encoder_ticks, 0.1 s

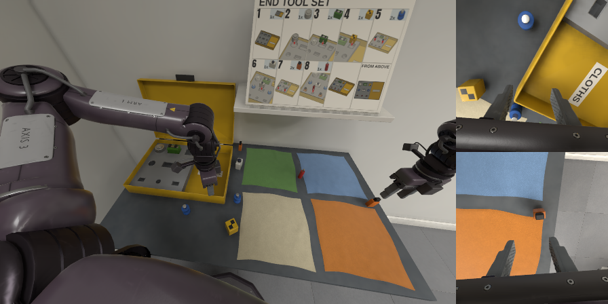R joints 114 39 -136 63 -71 29 -91, 589 -399 133, 0 0 -100, 38 -92 0, 50. L joints 118 52 -121 124 -74 9 107, 394 213 119, 0 1 -100, 79 62 1, 55. Torso joints 654. Base. Head 22 45. Camera 132 30 608, 65 26 -71, 37 -93 0
3346,2496,505,2768,1243,2382,1014,50,3391,2639,671,3463,1206,2149,3267,55,654,0,0,2048,2297,2559

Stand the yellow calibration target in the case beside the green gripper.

3343,2497,505,2768,1245,2381,1014,50,3370,2590,697,3503,1226,2144,3388,56,656,0,0,2048,2297,2559
